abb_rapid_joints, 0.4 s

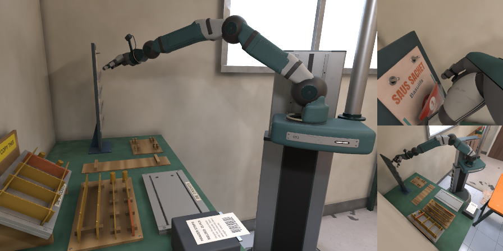R joints 93 47 61 3 73, 52 -843 380, 54 -71 -45, -80 -60 0, 64, tips 15 -7 124, 15 101 125, 6 44 73. Torso joints 644. Base. Camera 1008 -102 412, -91 -32 -25, -34 94 2
MoveAbsJ [93.0,46.8,60.7,3.5,73.0], vmax, fine, tool0;
g_MoveTo 64.0;
Set_thumb [14.9,-6.8,124.3];
Set_index [14.7,100.6,125.3];
Set_middle [6.4,43.8,73.3];
Set_torso [643.9];
Set_base [0.0,0.0,0.0];

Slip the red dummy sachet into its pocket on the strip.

MoveAbsJ [93.7,32.4,84.2,-5.6,72.3], vmax, fine, tool0;
g_MoveTo 63.9;
Set_thumb [15.0,-7.3,124.2];
Set_index [14.7,101.4,125.5];
Set_middle [6.5,43.8,74.0];
